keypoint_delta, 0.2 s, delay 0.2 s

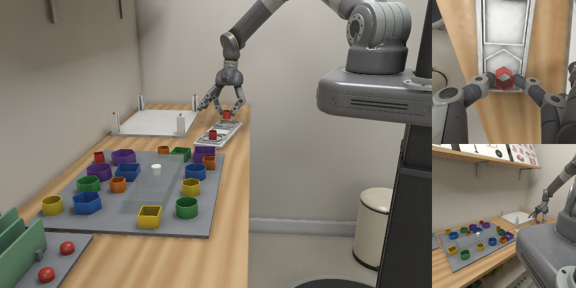R 43 391 1467, -8 99 -9, -95 -5 32, 26, tips 0 -26 176, 30 108 169, 0 24 178, -30 108 169. Camera 472, 0 35 94, 100 1 0

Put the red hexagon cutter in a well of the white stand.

R500523500485499504514500495t500504499i500500500m500494498r500500500
